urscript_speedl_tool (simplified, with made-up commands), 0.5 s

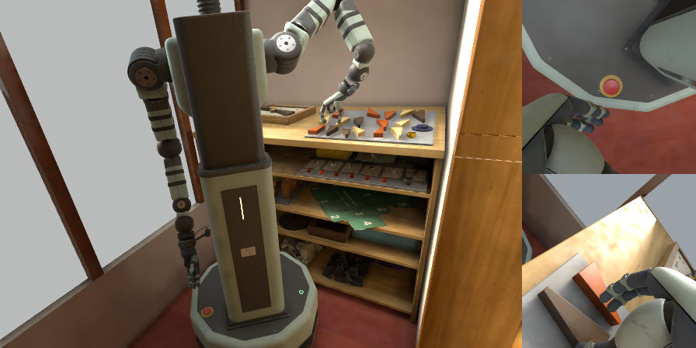R 252 286 1102, 1 100 -1, -87 1 50, 45, tips 13 10 105, 20 68 105, 5 68 105, -9 34 55. L -314 725 764, 15 39 -91, 7 -92 -38, 81, tips 13 10 103, 18 -89 104, 3 -90 105, -11 -90 102. Base. Camera 1144, -4 40 91, 99 10 0

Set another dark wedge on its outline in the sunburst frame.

right: speedl(in_tool([-0.001, 0.000, 0.049, 0.00, 0.00, 0.01]), a=5)
right: rq_move(170)
right: set_thumb([0.000, 0.012, 0.000])
right: set_index([0.000, -0.015, 0.000])
right: set_middle([0.000, -0.015, 0.000])
right: set_ring([0.000, 0.000, 0.000])
left: speedl(in_tool([0.000, 0.000, 0.000, 0.00, 0.00, 0.00]), a=5)
left: rq_move(0)
left: set_thumb([0.000, 0.000, 0.000])
left: set_index([0.000, 0.000, 0.000])
left: set_middle([0.000, 0.000, 0.000])
left: set_ring([0.000, 0.000, 0.000])
set_base([0.000, 0.000, 0.000])
